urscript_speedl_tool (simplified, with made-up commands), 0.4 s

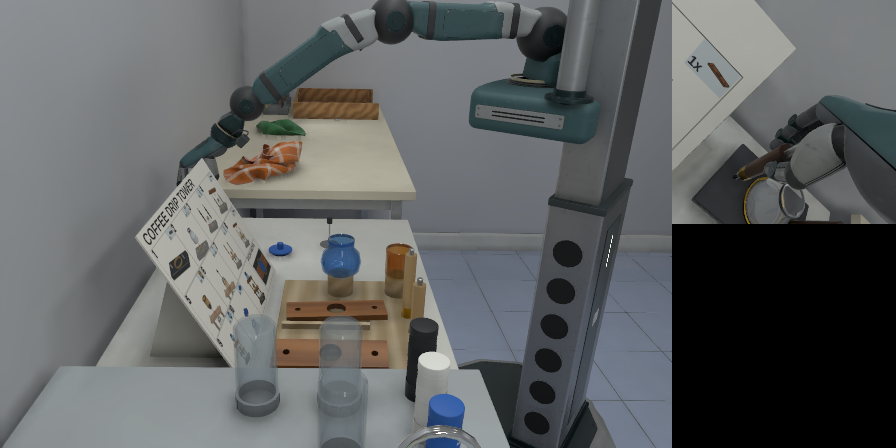R -301 442 1258, 0 100 0, -100 0 -10, 15, tips 16 31 124, 24 59 125, 6 61 125. Base. Camera 600, 1 37 93, 100 -2 0

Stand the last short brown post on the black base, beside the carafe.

speedl(in_tool([0.004, 0.004, 0.042, 0.00, 0.00, 0.00]), a=5)
rq_move(254)
set_thumb([0.000, 0.000, 0.000])
set_index([0.000, 0.000, 0.000])
set_middle([0.000, 0.000, 0.000])
set_base([0.000, 0.000, 0.000])
